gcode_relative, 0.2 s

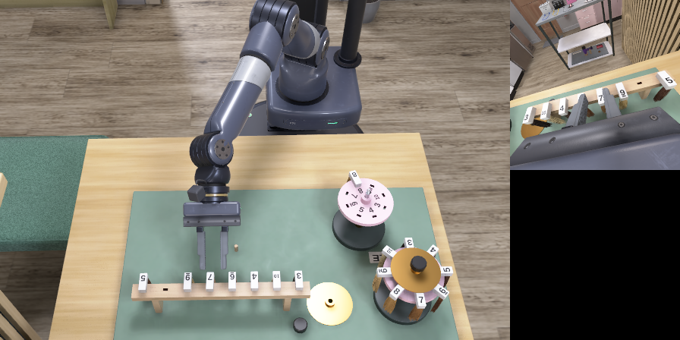R 779 -236 139, 84 1 -54, 1 -100 0, 30. Base. Camera 1304 -160 1144, -60 1 -80, 1 100 0

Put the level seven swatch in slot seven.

G91 G1 X3.4 Y-4.9 Z-5.2 A0.1 B0.1 C-0.3 S30.0
